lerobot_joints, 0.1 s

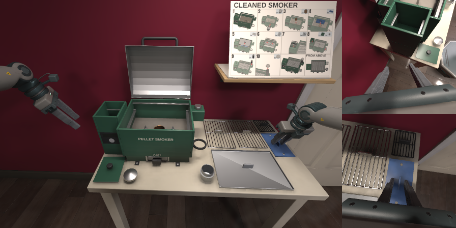R joints 84 86 -102 83 -96 54 20, 538 -746 21, 32 -12 -94, -34 -94 0, 34. L joints 105 24 -123 49 -38 68 111, 812 205 180, 7 -42 -91, -98 -17 0, 70. Torso joints 583. Base. Head -18 34. Camera 139 -29 607, 79 -25 -56, -31 -95 0
{"right_j1.pos": 84.3, "right_j2.pos": 85.8, "right_j3.pos": -101.6, "right_j4.pos": 83.0, "right_j5.pos": -95.7, "right_j6.pos": 53.8, "right_j7.pos": 20.4, "right_grip.pos": 27, "left_j1.pos": 104.9, "left_j2.pos": 24.4, "left_j3.pos": -123.4, "left_j4.pos": 49.3, "left_j5.pos": -38.0, "left_j6.pos": 68.4, "left_j7.pos": 111.5, "left_grip.pos": 55, "t1.pos": 583.0, "forward.pos": 0.0, "left.pos": 0.0, "turn_left.pos": 0.0, "pan.pos": -17.9, "tilt.pos": 34.0}

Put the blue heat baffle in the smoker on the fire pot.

{"right_j1.pos": 84.4, "right_j2.pos": 85.8, "right_j3.pos": -101.5, "right_j4.pos": 83.0, "right_j5.pos": -95.7, "right_j6.pos": 54.0, "right_j7.pos": 20.4, "right_grip.pos": 0, "left_j1.pos": 104.9, "left_j2.pos": 24.3, "left_j3.pos": -123.3, "left_j4.pos": 49.3, "left_j5.pos": -38.0, "left_j6.pos": 68.4, "left_j7.pos": 111.5, "left_grip.pos": 55, "t1.pos": 583.0, "forward.pos": 0.0, "left.pos": 0.1, "turn_left.pos": 0.0, "pan.pos": -17.8, "tilt.pos": 34.0}
